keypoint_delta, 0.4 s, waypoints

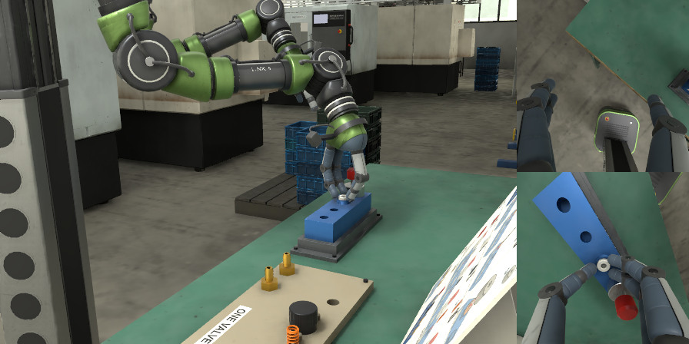R 159 310 984, -1 100 3, -53 -3 84, 16, tips 0 -18 146, 12 15 147, -12 15 147. L 122 178 1344, 37 93 7, 9 4 -100, 126, tips 0 75 145, 12 -74 147, -12 -74 147. Base. Camera 397, -1 26 97, 100 3 0

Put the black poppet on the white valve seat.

R500497501503500494497499505t500497500i500503500m500503500 L500500500 B500500500
